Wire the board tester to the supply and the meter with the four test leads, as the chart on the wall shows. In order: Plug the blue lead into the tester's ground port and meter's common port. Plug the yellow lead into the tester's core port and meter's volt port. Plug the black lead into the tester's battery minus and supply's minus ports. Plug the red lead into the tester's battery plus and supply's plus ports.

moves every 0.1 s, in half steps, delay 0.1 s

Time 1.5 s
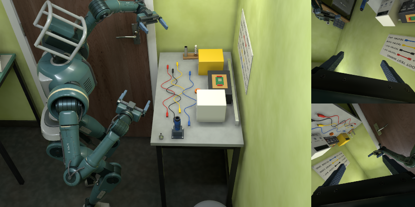C544 R457776546531508595411467532110e387815465 L484741635548518414585517550110e416702627

hold
B504497494
B512490479
B521482463
B525478455
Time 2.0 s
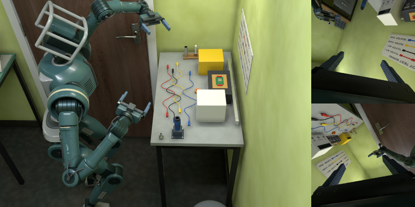C544 R459775540535509593412467535110e386815463 L489740628544517412587517547110e419702624

B523480461
B514488477
hold
hold
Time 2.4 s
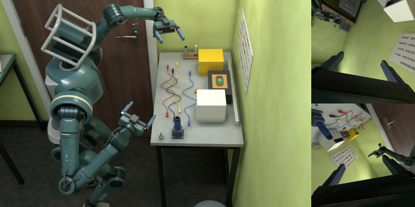C544 R465776524543508590416467543110e383815455 L503741608535518408591517538110e434702611

hold
hold
hold
hold
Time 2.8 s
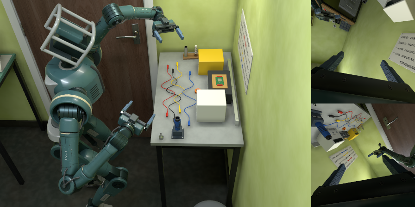C544 R464776525543508590416467543110e383815455 L502741610536518408591517539110e434702611

hold
R500496500 L500496500
R500486500e500486500 L500486500e500486500
R500470500e498470500 L500470500e500470500
R500458500e500458500 L500456500e500458500
R500448500e506452495 L500448500e498454500
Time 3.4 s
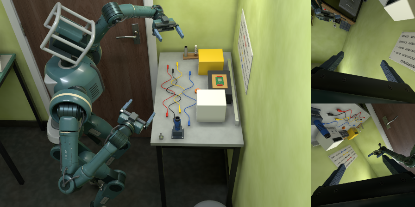C544 R464772525543508590416467543110e384812455 L502737610536518408591517539110e434699611

R500448500e506452495 L500450500e496454500
R500456500e502456498 L500456500e498458500
R500460500e500460500 L500460500e500460500
R500460500e500460502 L500460500e500460500
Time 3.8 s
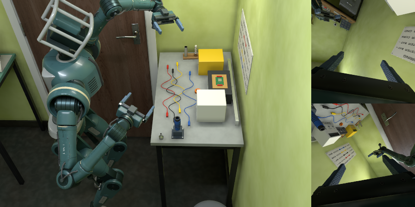C544 R464762525543508590416467543110e384802454 L502727610536518408591517539110e433689611

R500460500e498460502 L500460500e502458500
R500460500e498458502 L500460500e502458500
R500458500e500458500 L500458500e500458500
R500458500e500458500 L500458500e500458500
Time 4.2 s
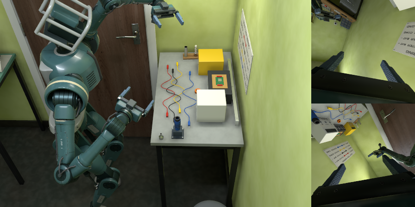C544 R464753525543508590416467543110e384793454 L502718610536518408591517539110e433680611

R500460500e498460502 L500460500e502458500
R500470500e493464507 L500470500e504460500
R500484500e492478505 L500484500e504474502
hold
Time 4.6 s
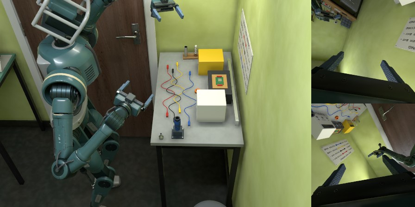C544 R464745525543508590416467543110e384785454 L502710610536518408591517539110e433672611

hold
hold
hold
hold
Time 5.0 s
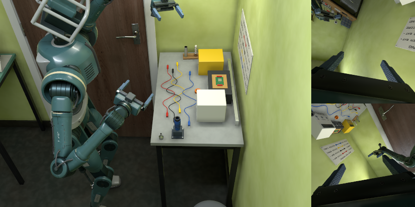C544 R464744525543508590416467543110e383784455 L502709610536518408591517539110e434671611

L502500502
L509510505504498504500
L522528514511492509500
L537550524518488516500e521516504
L553570538525482521500e529522511
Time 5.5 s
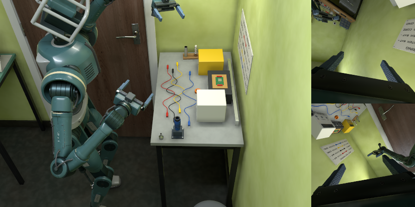C544 R464744525543508590416467543110e383784455 L504712611537522410589518542110e435672611

L562588553531476527500e535532510
L570604569539470528500e541540510
L574616586545466529500e545548511
L576622604551462527500e548556513
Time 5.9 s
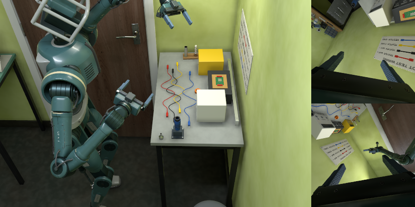C544 R464744525543508590416467543110e383784455 L517730622545549425577522560110e443678613

L576622620557460524500e548564515
L575616633560458517500e548570513
L574604639563460509500e544574513
L571588635566464501500e540578514
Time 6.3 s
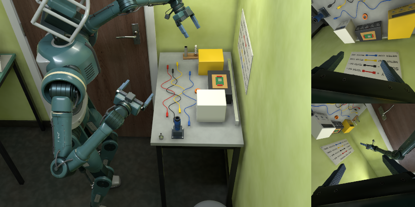C544 R464744525543508590416467543110e383784455 L533755647549580465554504584110e453692617

L572568627566468495500e534582512
L573550611563474487500e529582511
L572534591558482479500e523580510
L570524567552490476500e517576512
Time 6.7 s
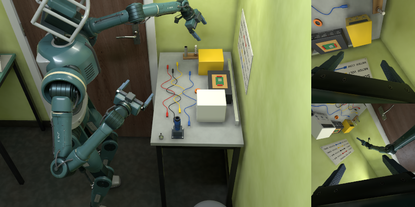C544 R464744525543508590416467543110e383784455 L549771673554582516533462586110e461709620

L565516545545496473500e511568511
L559510524537502474500e507562507
L551506506530506477500e505556506
L542506495524508479500e505544508
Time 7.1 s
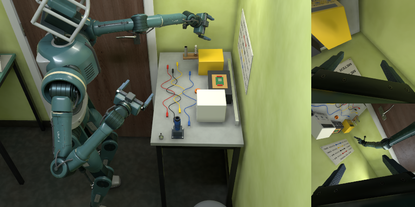C544 R464744525543508590416467543110e383784455 L563774684566561543520430569110e464724623

L531504493516506484500
L519502494511506489500
L508502497
L502500500
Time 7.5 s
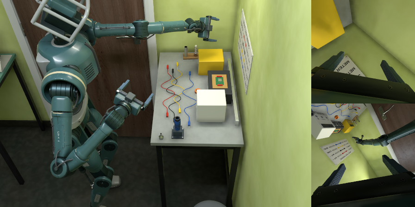C544 R464744525543508590416467543110e383784455 L570775683575547546514420558110e464731624

hold
hold
L500500502
L497500508504498500500
L494498521510498499500
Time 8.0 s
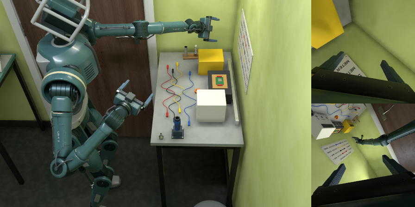C544 R464744525543508590416467543110e383784455 L570775683576546546514420558110e464732624

L490494533516496496500
L485488548522496496500
L484484552528496495500
L483476560536498494500
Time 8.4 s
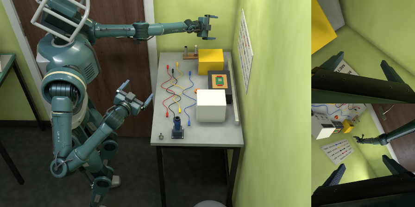C544 R464744525543508590416467543110e383784455 L568774690575539553511414549110e464734624

L482466558541500491500
L482456552545504491500e496532498
L484450538549512493500e496536496
L489444523552518494500e494540497
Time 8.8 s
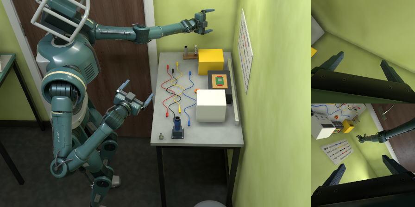C544 R464744525543508590416467543110e383784455 L565767702577518561506403522110e463740624

L496444502552526496500e490544497
L502446478552532500500e490548497
L507458453551538506500e488552497
L510474426550546513500e483552496
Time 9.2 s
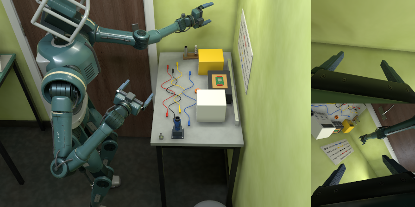C544 R464744525543508590416467543110e383784455 L563755703587495549504402483110e461749624

L510494408547550521500e481552496
L504516395542550530500e481552496
L497540384538550538500e477554494
L487558381535548546500e475550495
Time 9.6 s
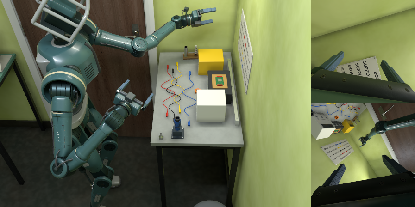C544 R464744525543508590416467543110e383784455 L565753685599498514506414449110e458760623

L475576384532542553500e475548495
L462586392528536555500e473548495
L449592399526530557500e471546495
L438592412524522558500e471542495
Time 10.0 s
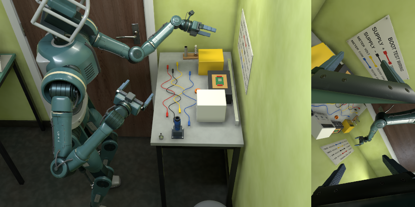C544 R464744525543508590416467543110e383784455 L560768660593535488516434427110e452771621

L429588421524514558500e469540493
L424582434526508553500e471538495
L423570444526504549500e471534495
L422560452523500544500e473530495
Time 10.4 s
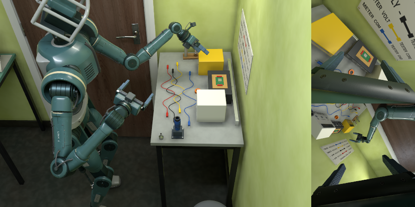C544 R464744525543508590416467543110e383784455 L546787643569572490530459414110e445780619

L425550460521498540500e475526495
L432542467520496534500e477522496
L439532473517494528500e479520496
L447524478515494523500e481516496
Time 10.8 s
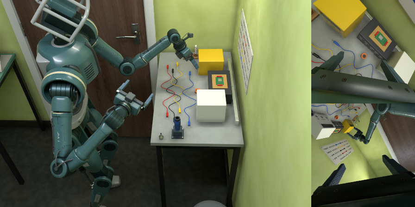C544 R464744525543508590416467543110e383784455 L530798634545589505541484410110e440786618

L458518483512496517500e486512498
L468514487509496511500e488510497
L479508492507498507500e492506499
L489504495
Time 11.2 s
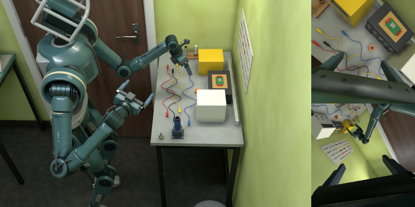C544 R464744525543508590416467543110e383784455 L520802630534593515546498411110e436789617

L496500498500500502500
L500500500
hold
hold
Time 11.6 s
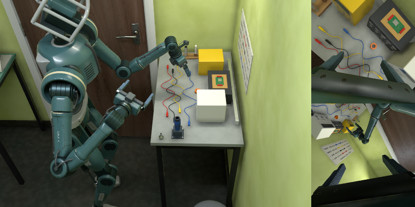C544 R464744525543508590416467543110e383784455 L519803629532593516546500411110e436789617

B503502502
B512507508
B525515517
B538523525
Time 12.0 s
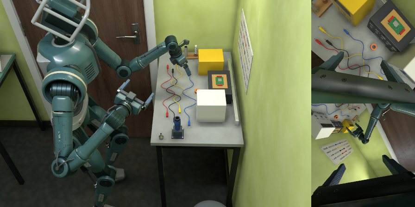C544 R466744526542508590416467542110e386784456 L520802631532593517547500412110e437789619

B545528529
B546528529
B540524526
B530518520
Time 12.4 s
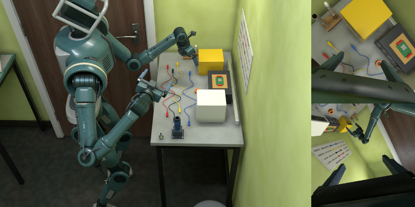C544 R487744546535508593413467536110e412784468 L532803654530593519554500416110e450789635

B516510510
hold
hold
hold
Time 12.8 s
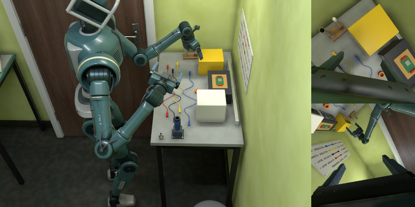C544 R497744555531509595411467532110e425784475 L538803666529594520557500418110e456789643

hold
hold
hold
R500502500498500500460 L498500500500500500485
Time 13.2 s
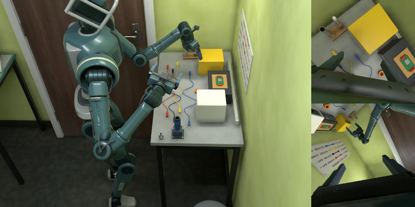C544 R496744555531508595411467532110e424784475 L537803665530593520557500418110e456789642

R502512502492496497460 L494500501500498500500
R505524506483492494460 L488500501500498500463
R509538507475488493460 L482498502500496500500
R511546509469484491460 L478498502500494500460
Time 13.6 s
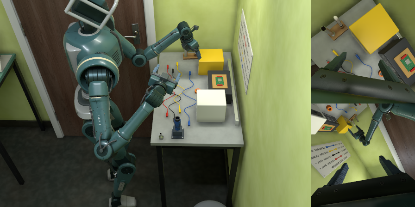C544 R496747555529514595410471532088e426782474 L536803665530593520557500418091e455790642

R511552509467484492460 L478500502500494500467
R511552509467484490500 L478502502500494500460
R511552509467484490500 L478502502500494500468
R513552507467484490500 L478504502
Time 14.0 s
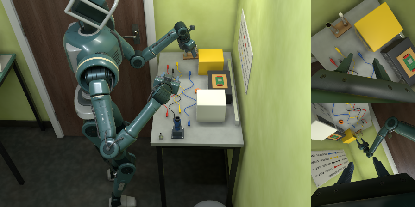C544 R499757557519534592405483526052e434776469 L531803666529593522561499421055e452792642

R513552507467484492500 L482508500500496500500
R513550507467484490500 L482512500500494502500
R513550505467484490500 L484514500500494500500
R513550505467484490500 L484516502500494500500
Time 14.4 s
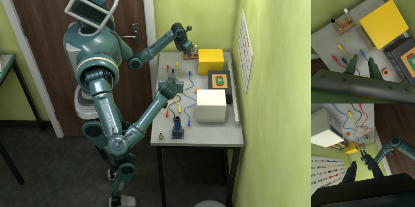C544 R501768559512555583402496517039e443770469 L527804666528593523564500423032e449794641

R513550505467484492500 L482516502500494500500
R513550505467484492500 L484514502502496500500
R513550505467484490500 L486516502502496500500
R513548505469484489500 L488516501500494500500
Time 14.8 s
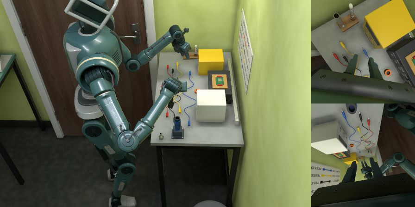C544 R504779559506573568400505504039e453769472 L523808666527593524567500425032e445797640

R515548504469484489500 L492518499500494500500
R515548504467484490500 L498518498500494500500
R515548504467486490500 L504520500500494500500
R514548502467486490500 L508520501500494500500
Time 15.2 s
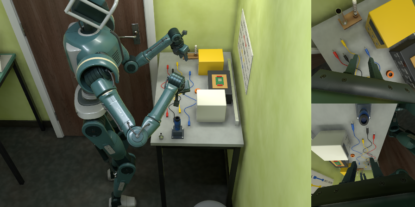C544 R507790560505587550401512490039e461770478 L522811666527593525570500428032e443798639

R514548502467484490500 L510520499500496500500
R516546502467484490500 L512518497500496500500
R516546502467484492500 L512518499500494500500
R516544502469484491500 L512518499500494500500
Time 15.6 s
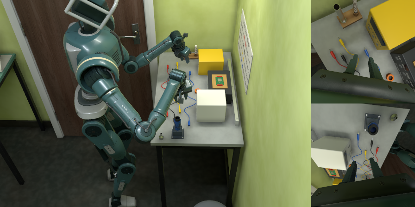C544 R510800561507596527404514475039e468771485 L524816666525593526572500431032e443798638

R514544502469484489500 L514518498500494500500
R514544502467484490500 L514518498
R516544502467484490500 L514518498500496500500
R519544504467484490500 L512518499500494500500
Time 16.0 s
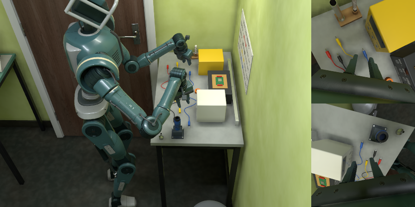C544 R514810561512599505409513460039e474771493 L527819666524593527575500434032e444797638

R517542504469484489500e524494538 L512518497500494500500
R516542502469484491500e528488537 L510518497500494500500
R516542502469484491500e530480537 L508518499500494500500
R514542502469484491500e532476539 L506520501500496500500
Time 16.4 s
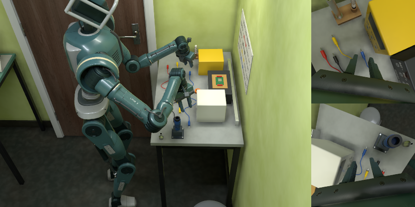C544 R517819562519597482415507447039e479770501 L529823665523593528578500437032e446796637

R510534501473486491500e528474533 L502516502500496500500
R504526500481490494500e521480526 L500514500
R502514498489496495500e514484515
R500506500496498498500e509488507 L500504500
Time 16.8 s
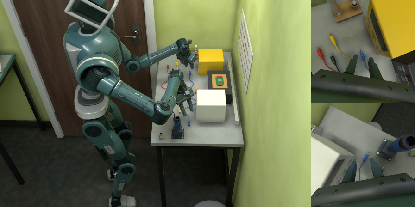C544 R520826562527590466421501438039e485766508 L530827665522593529580500439032e446796637

Re504492502
R500502500 L498500500500498500500
R500502500500500500500
L500500500
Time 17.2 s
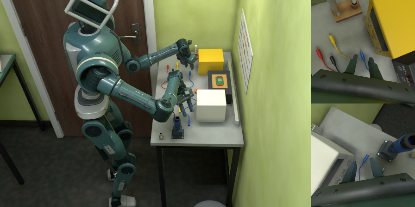C544 R520827562528589465422500437039e486764509 L530827665522593529580500440032e446796637

hold
hold
R499512492 L502510502
R500530484500498500500 L502522502
R502554480 L502544502502498500500
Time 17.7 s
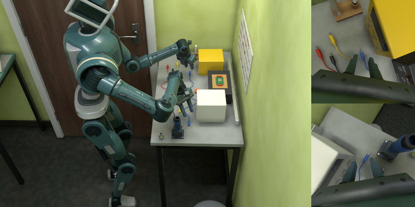C544 R520828561529589465422500437039e486764509 L530828666522593529580500440032e446796637

R502566482500498500500 L502558502
R503558488 L502552502
R502536496 L500534500
R500516500 L500516500
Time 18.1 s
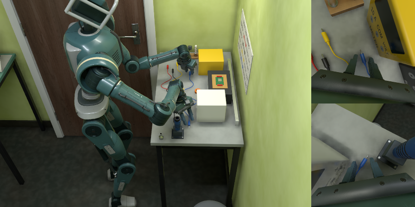C544 R520840558529589465423500436039e484768508 L531838666522593530580501441032e445797637

L500506500
L500502500
R500500500500500500461 L500502500500500500468
hold
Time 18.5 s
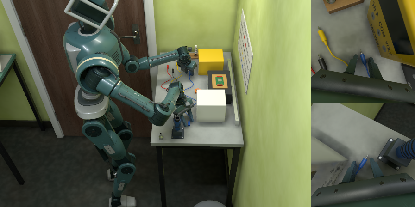C544 R520842558529589465423500436039e483769509 L531840666522593530580500441032e444797637

hold
hold
hold
hold
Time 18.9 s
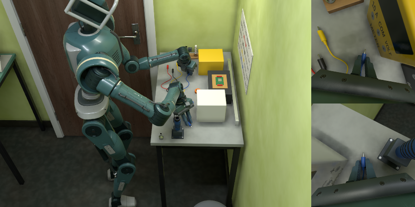C544 R520842558529589465423500436012e483769509 L531840666522593530580500441011e444797637

hold
hold
R496498500
R490496501
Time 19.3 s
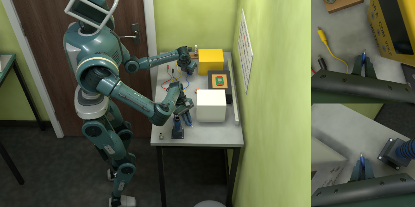C544 R520842558529589465423500436011e483769509 L531840666522593530580500441011e444797637

R488498501
R490500501
R492500501
hold
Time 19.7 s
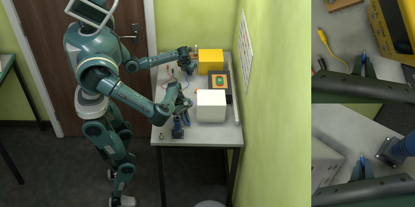C544 R518842558529589465423500436011e483769508 L531840666522593530580500441011e444797637

hold
hold
hold
hold
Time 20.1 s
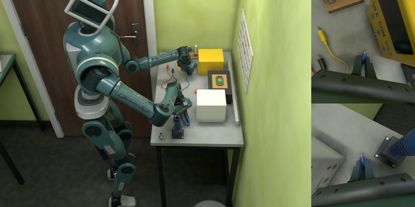C544 R517842558529589465423500436011e483769508 L531840666522593530580500441011e444797637

R502500502500500500527
hold
hold
hold
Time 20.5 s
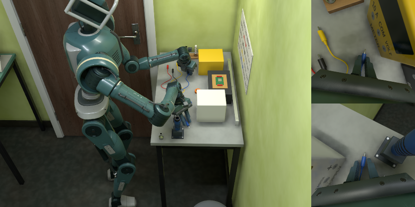C544 R518842558529589465423500436029e483769508 L531840666522593530580500441011e444797637

hold
hold
R500494500
R500482500
R500468500
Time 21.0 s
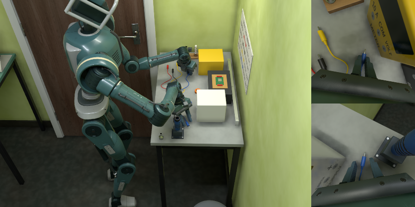C544 R518841558529589465423500436038e483769508 L531840666522593530580500441011e444797637

R500456500
R500456500
R500468498
R500482498
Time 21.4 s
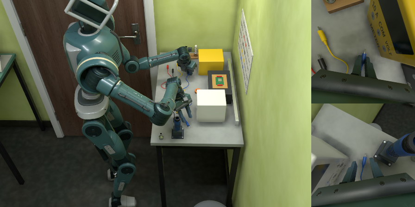C544 R518833558529589465423500436038e484765506 L531840666522593530580500441011e444797637

R500492500
R500496502
hold
hold
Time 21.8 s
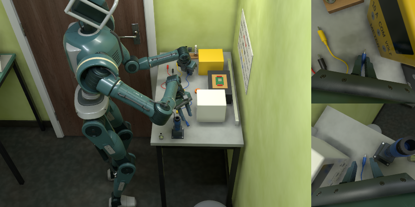C544 R517830558529589465423500436038e485764506 L531840666522593530580500441011e444797637

hold
R500512500502498504494
R500528498505496506492
R502546498505494506500
